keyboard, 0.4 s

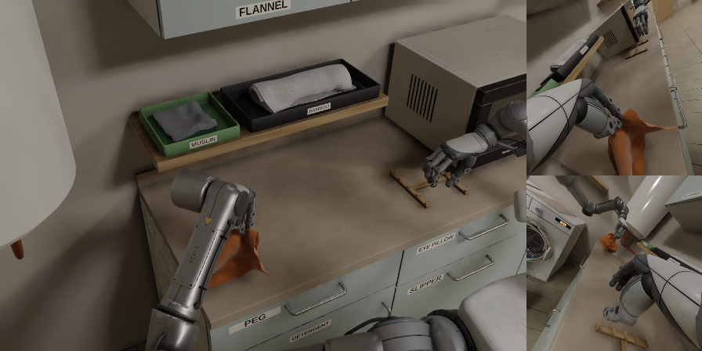R 467 882 1128, -35 93 -10, -89 -37 -27, 42, tips 14 22 134, 25 80 136, 6 80 135, -12 80 132. L -53 834 903, 6 99 10, -51 12 -85, 0, tips 18 -44 133, 25 -56 136, 3 -52 134, -11 -49 131. Base. Camera 996, 0 61 80, 100 1 0

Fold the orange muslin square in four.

R> x1
